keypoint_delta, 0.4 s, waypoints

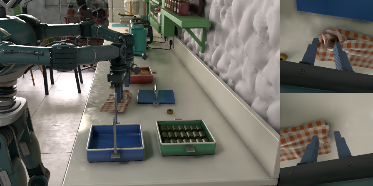R -88 467 1222, 1 100 0, -13 0 -99, 34. L -61 465 1431, 1 100 0, -13 0 -99, 34. Base. Camera 534, 0 34 94, 100 0 0

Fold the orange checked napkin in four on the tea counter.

R456491522498500501499500501 L452491515499500500498500500
